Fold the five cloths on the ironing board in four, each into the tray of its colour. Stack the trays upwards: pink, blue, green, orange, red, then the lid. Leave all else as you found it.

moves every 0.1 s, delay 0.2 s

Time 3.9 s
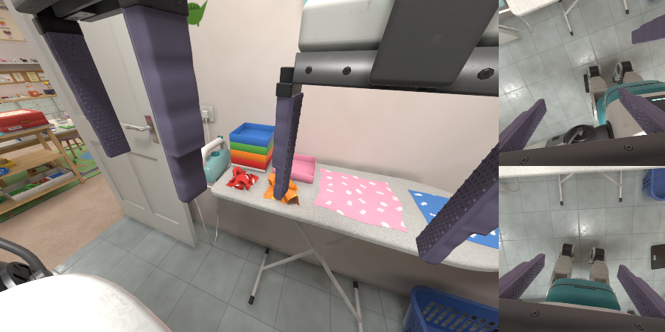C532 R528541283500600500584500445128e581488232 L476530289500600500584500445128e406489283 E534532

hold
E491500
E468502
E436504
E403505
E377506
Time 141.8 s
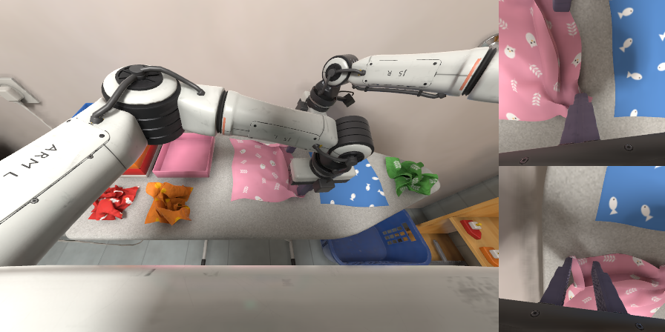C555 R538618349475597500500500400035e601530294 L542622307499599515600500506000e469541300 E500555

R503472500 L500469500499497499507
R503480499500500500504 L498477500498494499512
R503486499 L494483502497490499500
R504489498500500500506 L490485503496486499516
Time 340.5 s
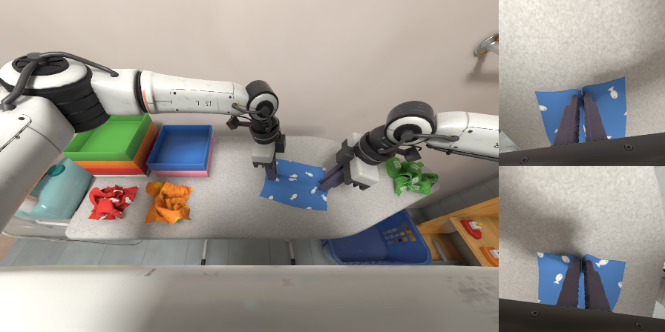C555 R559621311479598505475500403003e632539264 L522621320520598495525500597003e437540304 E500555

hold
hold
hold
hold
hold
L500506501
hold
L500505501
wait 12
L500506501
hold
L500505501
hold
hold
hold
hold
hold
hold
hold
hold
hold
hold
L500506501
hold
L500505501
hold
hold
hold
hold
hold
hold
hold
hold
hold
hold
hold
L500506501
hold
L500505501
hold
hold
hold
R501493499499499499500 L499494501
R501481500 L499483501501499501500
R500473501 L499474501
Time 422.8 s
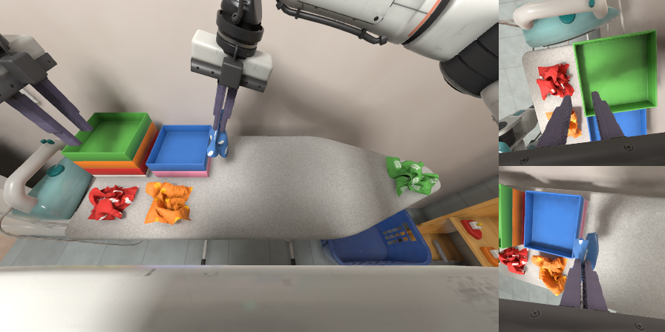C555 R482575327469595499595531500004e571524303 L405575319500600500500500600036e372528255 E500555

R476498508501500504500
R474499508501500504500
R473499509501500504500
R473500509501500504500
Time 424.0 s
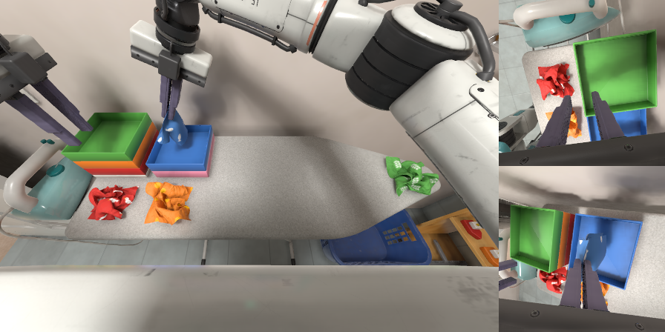C555 R448575337455589501589545501004e542529301 L405575319500600500500500600036e372528255 E500555

R475508500501501505500
R482510500501500504500
R489512500501500503500
R494515501
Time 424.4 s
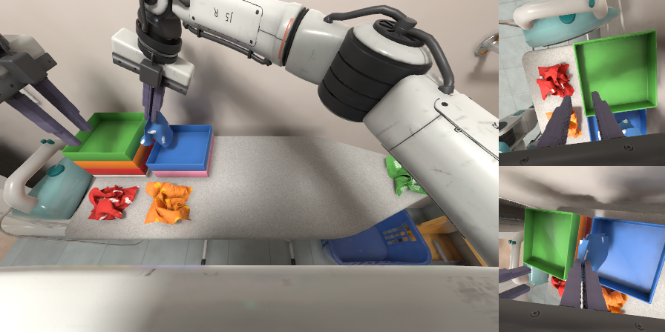C555 R436579337448586502586552501004e535532299 L405575319500600500500500600036e372528255 E500555

R497517500
R499511499500500501500
R500504500
hold
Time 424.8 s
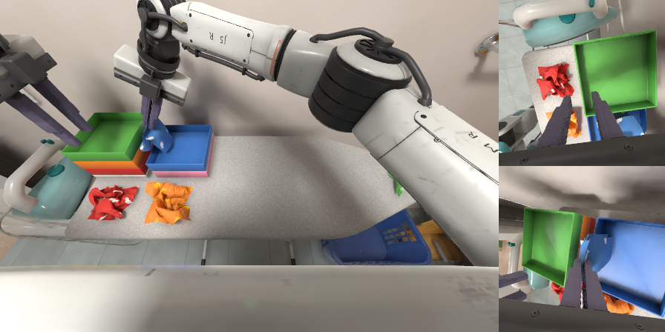C555 R434585337447585503585553501004e535536299 L405576319500600500500500600036e372528254 E500555

hold
hold
hold
R503503500
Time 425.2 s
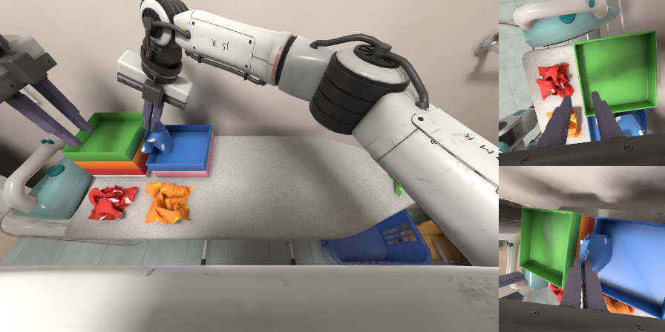C555 R434585337447585503585553501004e536536299 L405575319500600500500500600036e372528254 E500555

R506507500
R507509500
R507509500500499500500
R508510500500499499500
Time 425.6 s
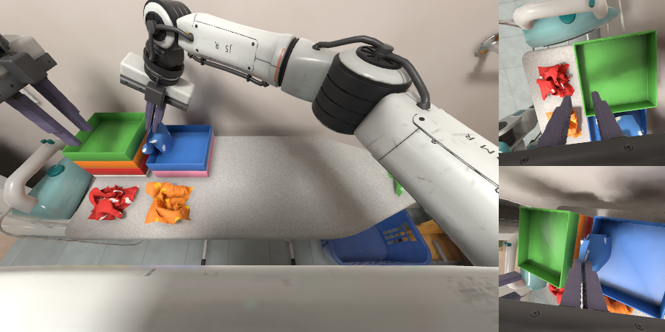C555 R436587337447585503585553501004e538537300 L405575319500600500500500600036e372528254 E500555

R509510500
R510510500499500499500
R511510500
R511510499
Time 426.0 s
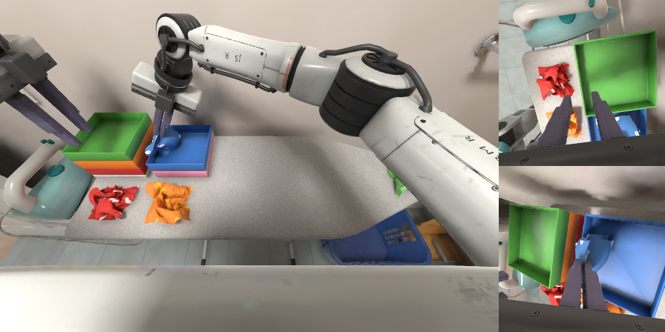C555 R440592337448585502585552501004e542539301 L405575319500600500500500600036e372528255 E500555

R512510500499500499500
R512511500
R512511500
R511511500
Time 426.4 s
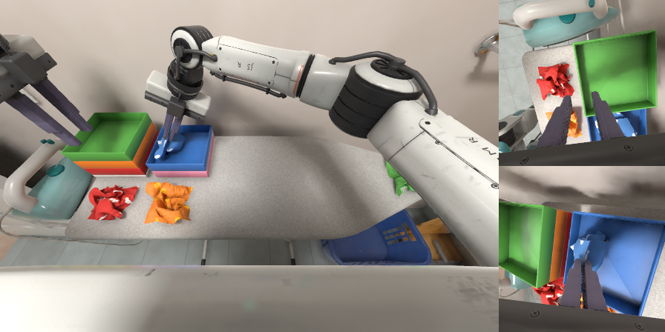C555 R445596337449586501586551501004e547541303 L405575319500600500500500600036e372528254 E500555

R511510501499499499500
R511510500
R512510500499500499500
R512509500
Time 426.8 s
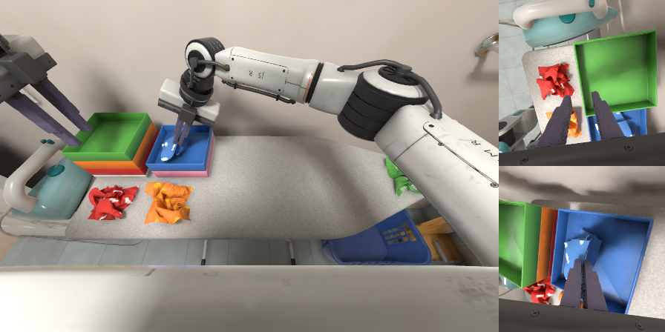C555 R450600337450586500586550501004e551544303 L405575319500600500500500600036e372528254 E500555

R512508500500500499500
R511507500500500498500
R511506500500500498500
R510505500500500498500
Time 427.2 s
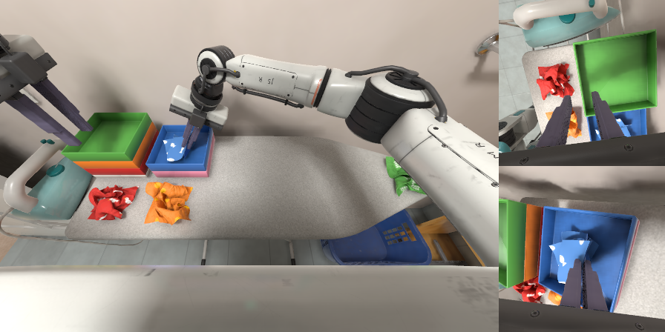C555 R456605337451587500587549501004e555545304 L405575319500600500500500600036e372528254 E500555

R509505500
R507504500
hold
hold
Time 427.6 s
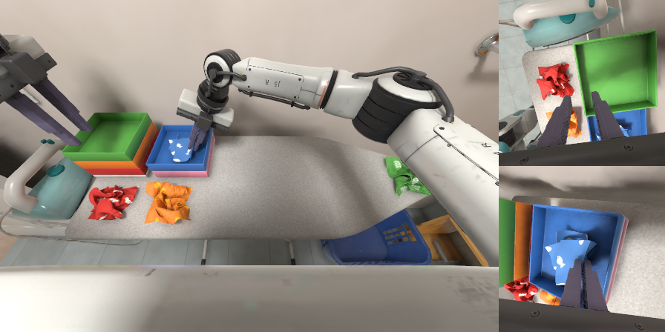C555 R459606337452588500588548501004e558546304 L405575319500600500500500600036e372528255 E500555

hold
R498492501499500498500
R495482501
R493477500
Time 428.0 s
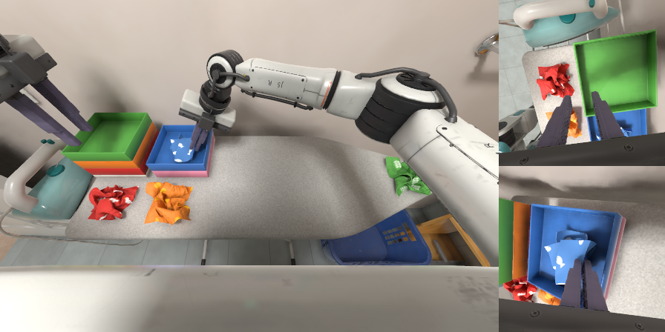C555 R459603338454589499589546500004e558545304 L405575319500600500500500600036e371528254 E500555

R494476500
R497474500500500499500
R501472499
R503469497500500499500e502480499
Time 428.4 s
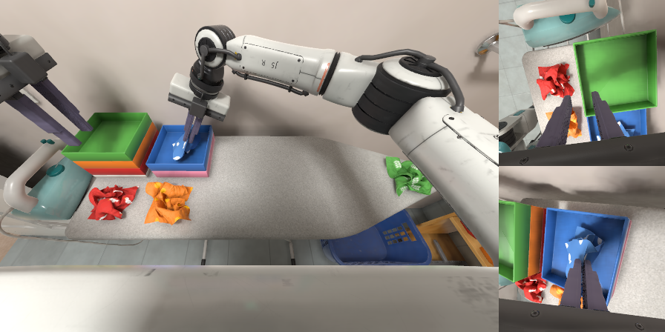C555 R457592338455589499589545500004e554539304 L405575319500600500500500600036e372528254 E500555

R506468495500500499500e504477499
R509470494500500498500e504480499
R511475492
R513485490499500499500
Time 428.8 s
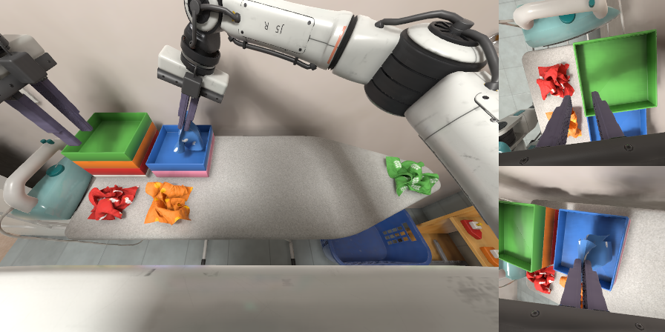C555 R460579335457590500590543500004e556530303 L405575319500600500500500600036e372528255 E500555

R517492488499500498500
R523496484
R527497480500500498500
R528498479
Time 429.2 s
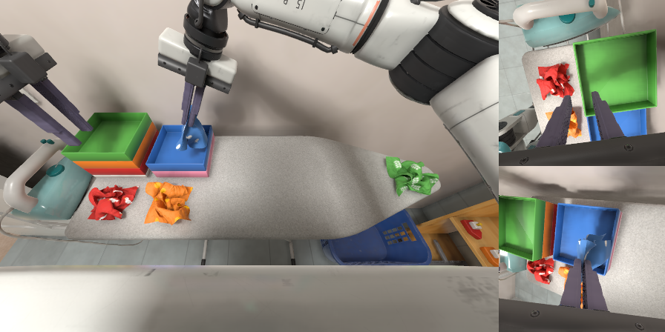C555 R469576329459591500591541500004e564527303 L405575319500600500500500600036e372528254 E500555

R526499478499499498500
R522503479499499498500
R517507480
R514515480500500498500
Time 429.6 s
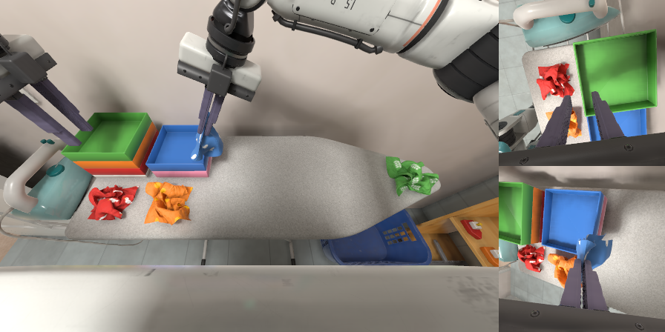C555 R478576321460592500592540500004e576526302 L405575319500600500500500600036e372528254 E500555

R512521480
R511524483499500498500
R510524487
R510523490500500499500
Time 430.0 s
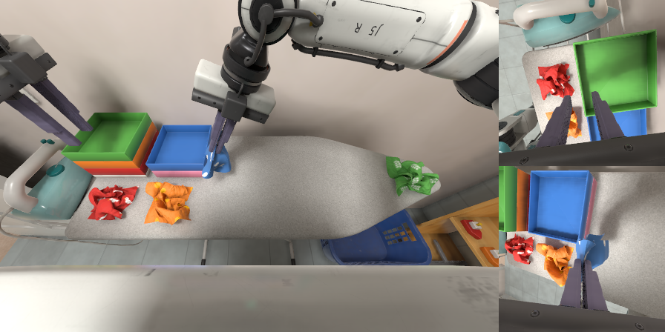C555 R484584313462593500593538500004e583529301 L405575319500600500500500600036e372528255 E500555

R510521493500500499500
R510520495
R508518497e507504498
R504511499e504502499
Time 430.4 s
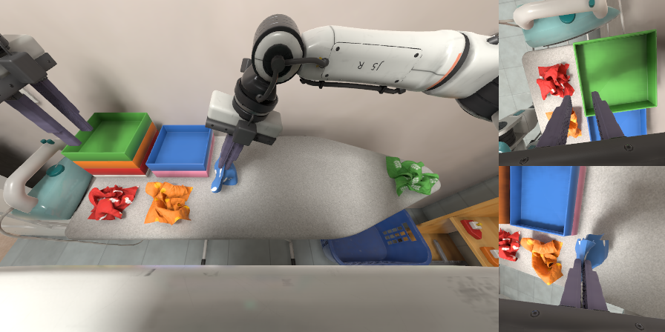C555 R488593309464593499593536500004e587533301 L405575319500600500500500600036e372528255 E500555

hold
hold
hold
hold
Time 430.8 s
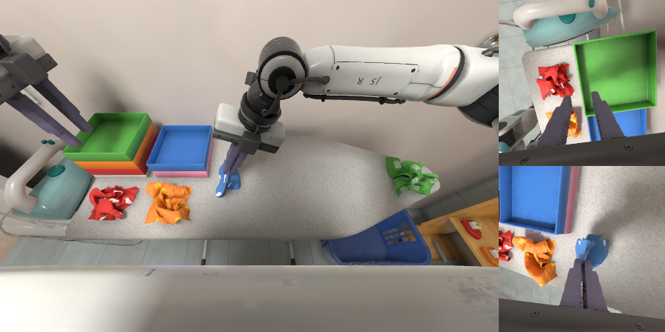C555 R489597309464593499593536500004e588534300 L405576319500600500500500600036e372528254 E500555

hold
R505504500
R509508500501500501500
R511510500501500502500
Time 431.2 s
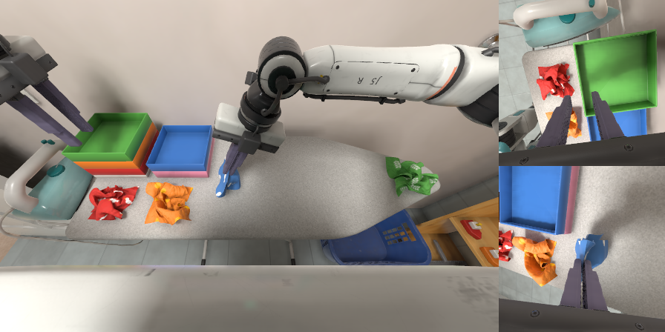C555 R491598309464593499593536500004e589535300 L405576319500600500500500600036e372528254 E500555

R511510499500500502500
R512511499500500502500
R513512500
R513512501500500501500
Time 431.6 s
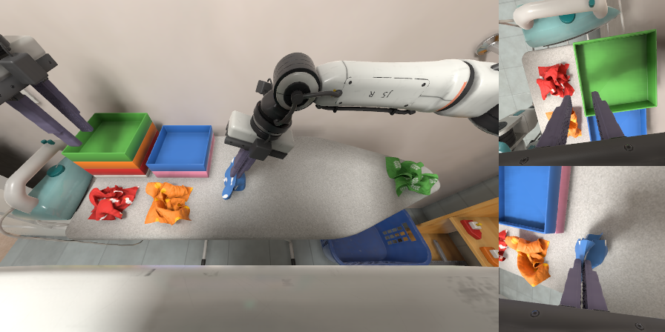C555 R495602309461592500592539500004e596538297 L405576319500600500500500600036e372528254 E500555

R513512500500500502500
R514513500
R514513500500500501500
R514513500500500502500
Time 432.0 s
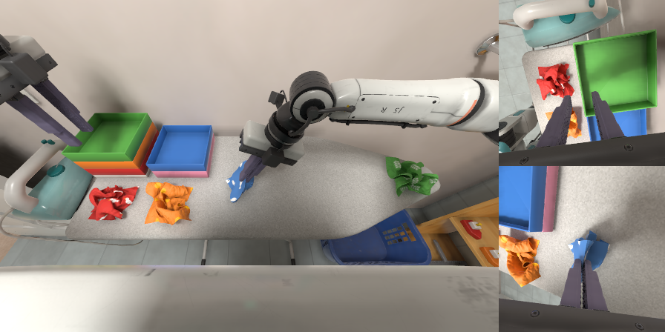C555 R501608309459591500591541500004e602542294 L405576319500600500500500600036e372528254 E500555

R515513500
R516513500500500501500
R516512500
R517511500
